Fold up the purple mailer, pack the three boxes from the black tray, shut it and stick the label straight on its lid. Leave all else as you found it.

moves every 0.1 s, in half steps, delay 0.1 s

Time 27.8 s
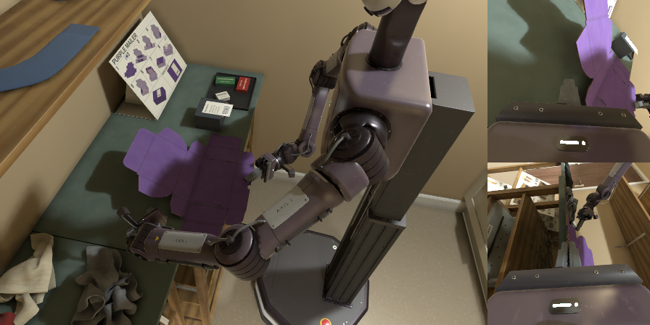C549 R512758450425500434500400500003e584690524 L435747408488553584580455540000e508666332

L502498501
L504500515502496497500
L510508560512484491500e505526516
L513512597517478488500
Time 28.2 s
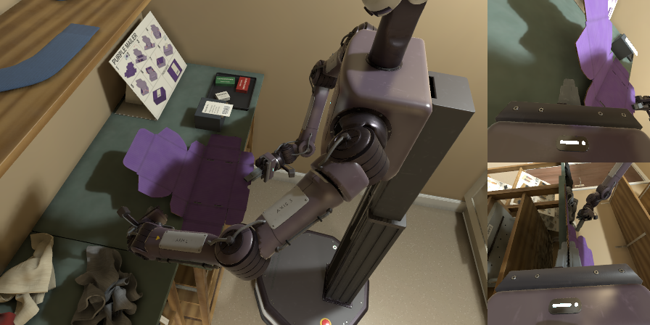C549 R512758450425500434500400500003e584690524 L435748414485550585576451542000e509668333

R502500501 L504504605513482490500
L502486591514490488500
L521454558530502480500
L545434524543514470500
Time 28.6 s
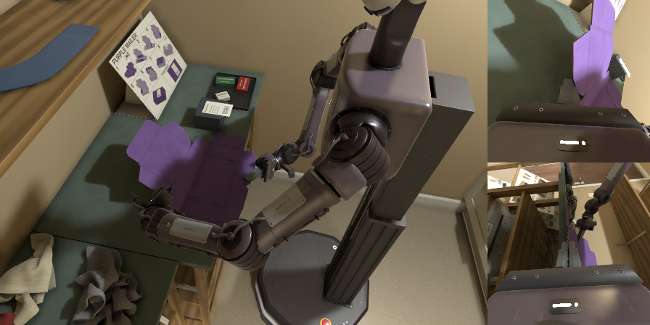C549 R511758450424499436500400501002e584691523 L437745431483539590566436540000e509675339

L563432510542526461500
L574442501529532454500
L585456496510534447500
L593474492489532444500
